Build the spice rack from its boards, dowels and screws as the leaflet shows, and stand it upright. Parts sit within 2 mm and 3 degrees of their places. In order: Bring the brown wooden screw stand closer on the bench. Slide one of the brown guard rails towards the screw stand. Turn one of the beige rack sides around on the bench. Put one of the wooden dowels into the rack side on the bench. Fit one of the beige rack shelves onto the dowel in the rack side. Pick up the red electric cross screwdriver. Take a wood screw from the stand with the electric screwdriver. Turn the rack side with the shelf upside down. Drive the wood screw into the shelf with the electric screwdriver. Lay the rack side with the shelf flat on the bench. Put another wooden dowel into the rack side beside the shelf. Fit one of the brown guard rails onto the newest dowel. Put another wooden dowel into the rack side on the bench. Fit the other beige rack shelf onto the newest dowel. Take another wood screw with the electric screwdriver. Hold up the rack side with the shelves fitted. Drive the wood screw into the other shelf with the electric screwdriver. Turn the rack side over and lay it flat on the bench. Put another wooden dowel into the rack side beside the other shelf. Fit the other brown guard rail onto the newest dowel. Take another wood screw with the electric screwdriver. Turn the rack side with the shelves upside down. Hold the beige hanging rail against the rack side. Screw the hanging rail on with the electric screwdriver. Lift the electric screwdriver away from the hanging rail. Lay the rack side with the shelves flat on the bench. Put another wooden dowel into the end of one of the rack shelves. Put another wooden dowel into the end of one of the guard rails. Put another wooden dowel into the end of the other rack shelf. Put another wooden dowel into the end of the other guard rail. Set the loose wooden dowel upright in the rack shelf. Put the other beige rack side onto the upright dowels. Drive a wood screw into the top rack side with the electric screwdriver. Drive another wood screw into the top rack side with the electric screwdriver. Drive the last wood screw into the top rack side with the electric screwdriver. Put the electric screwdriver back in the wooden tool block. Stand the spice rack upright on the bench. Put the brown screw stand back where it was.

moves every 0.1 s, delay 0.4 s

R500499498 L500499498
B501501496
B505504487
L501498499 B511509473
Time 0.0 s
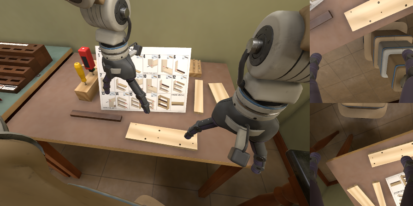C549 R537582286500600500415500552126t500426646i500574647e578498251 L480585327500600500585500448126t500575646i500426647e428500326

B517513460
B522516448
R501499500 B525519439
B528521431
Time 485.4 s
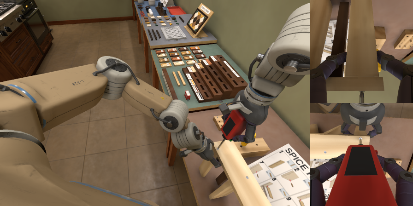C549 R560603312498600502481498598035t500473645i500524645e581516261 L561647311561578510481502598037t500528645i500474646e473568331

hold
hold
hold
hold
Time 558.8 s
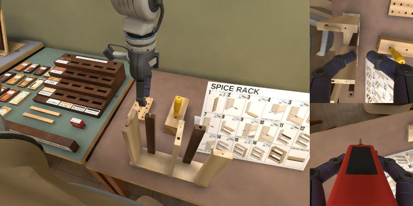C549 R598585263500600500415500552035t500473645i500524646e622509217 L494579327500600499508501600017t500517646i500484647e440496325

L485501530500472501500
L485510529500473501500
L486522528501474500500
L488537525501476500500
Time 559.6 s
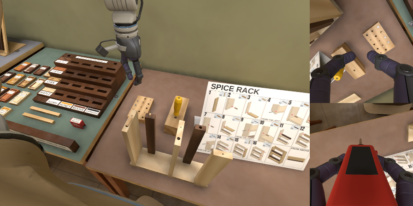C549 R598585263500600500415500552035t500473645i500524646e623509217 L483588352500600499434501575017t500517646i500483647e434506331

L491554519501482499500e503541513
L491552518501483499500e503544511
L491546516501484500500e507535507
L493537513501487500500e507527505
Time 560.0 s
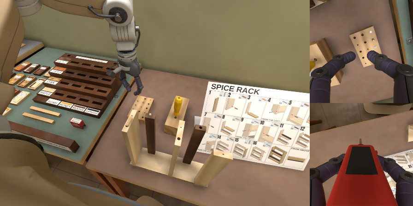C549 R598585263500600500415500552035t500473645i500524646e623509217 L479612362499600499415500553017t500517646i500483647e436520338

L497524509502492499500e505518503
L499511503502496499500
hold
L500498499500500500500
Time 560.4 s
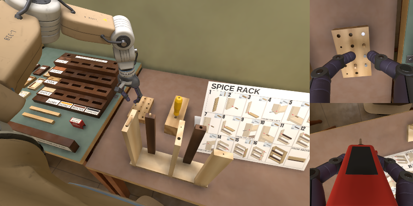C549 R598585263500600500415500552035t500473645i500524646e623509216 L475632369499600499405500531017t500517646i500483647e437535341

L500498499
hold
hold
hold
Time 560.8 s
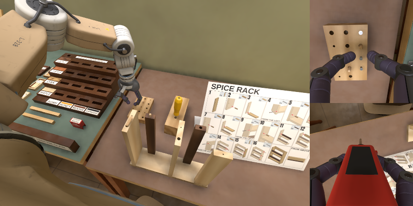C549 R598585263500600500415500552035t500473645i500524646e623509217 L475636370500600500404500528017t500517646i500483647e438538341

L500498498
L501498498
hold
L500498499
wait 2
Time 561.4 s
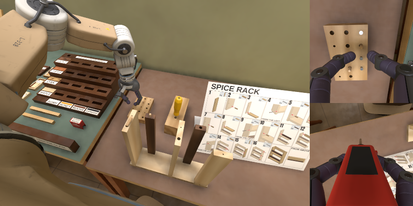C549 R598585263500600500415500552035t500473645i500524646e623509217 L475636370500600500404500528017t500517646i500483647e438538341

L500507499
L500516500
L500519500
L499517500
L499514499
L499511498
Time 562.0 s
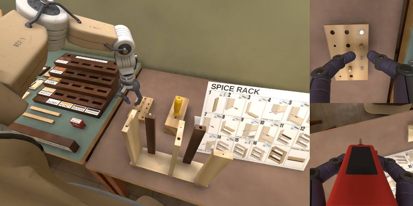C549 R598585263500600500415500552035t500473645i500524646e623509217 L476638370500600500404500528017t500517646i500483647e439540342

L500505498
L500501499
hold
hold
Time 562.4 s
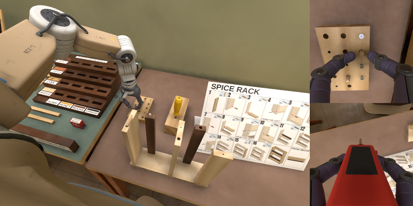C549 R598585263500600500415500552035t500473645i500524646e623509217 L475646371500600500404500528017t500517646i500483647e441544342

Lt500496500i500505500
hold
Lt500496500i500505500
Lt500496500i500505500
Lt500496500i500505500
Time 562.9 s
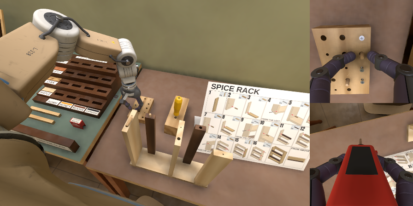C549 R598585263500600500415500552035t500473645i500524646e623509217 L476647371500600500404500528017t500517646i500483647e441545342

Lt500496500i500505500
Lt500499500i500502499
Lt500497498i500507497
Lt500494497i500510495
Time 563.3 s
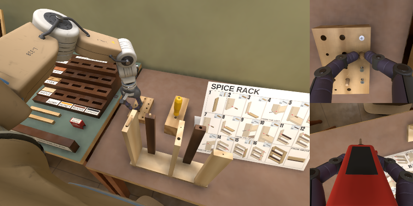C549 R598585263500600500415500552035t500473645i500524646e623509217 L476647371500600500404500528007t500512646i500489647e441545342

hold
Lt500493498i500510496
hold
hold
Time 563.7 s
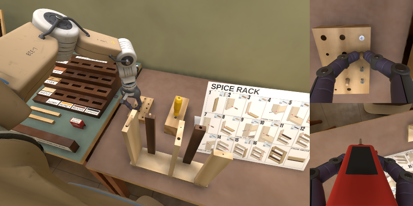C549 R598585263500600500415500552035t500473645i500524646e623509217 L476647371500600500404500528004t500511646i500490647e441545342

L500495498t500494497
L500491498
L499488499
L499487499
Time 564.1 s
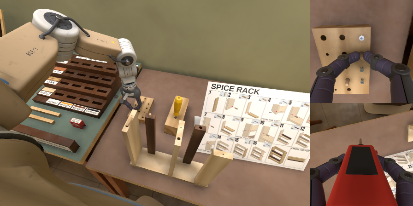C549 R598585263500600500415500552035t500473645i500524646e623509217 L476647371500600500404500528003t500510646i500491646e441545342

L500481499
L501475498
L501472495
L503470492
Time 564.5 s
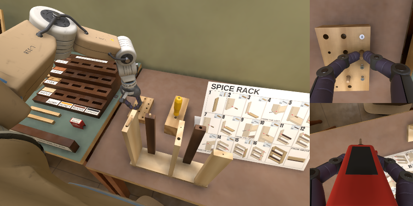C549 R598585263500600500415500552035t500473645i500524646e623509217 L475644371500600500404500528003t500510646i500491646e440543342

L506462488e499476497
L508454484
L510447481500500500500
L511442480
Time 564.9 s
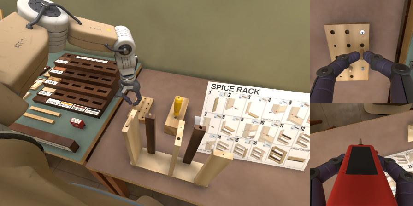C549 R598585263500600500415500552035t500473645i500524646e623509217 L476634370500600500404500528003t500510646i500491646e437536341

L511441479e505461489
L512440479e509454484
L512440479e512453480
L512442478e512458478
